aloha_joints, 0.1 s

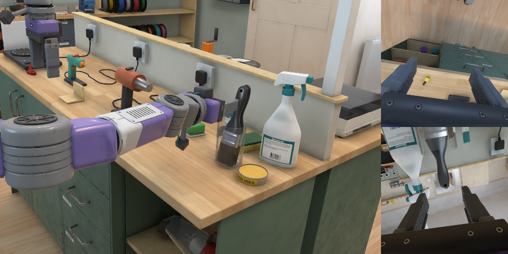R joints 53 69 70 78 21 -4 -104, 739 -279 206, 95 29 -13, -30 96 1, 60. L joints -26 24 0 94 -19 73 34, 427 49 253, 0 0 -100, 0 100 0, 94. Torso joints 217. Camera 69 -953 539, 60 70 -39, 78 -63 6
[-0.458, 0.416, 0.003, 1.636, -0.328, 1.267, 0.587, 1.00, 0.928, 1.203, 1.227, 1.361, 0.375, -0.075, -1.820, 0.64, 0.217]

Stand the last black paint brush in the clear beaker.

[-0.457, 0.416, 0.003, 1.634, -0.328, 1.269, 0.586, 1.00, 1.037, 1.162, 1.296, 1.504, 0.501, -0.118, -1.943, 0.99, 0.216]
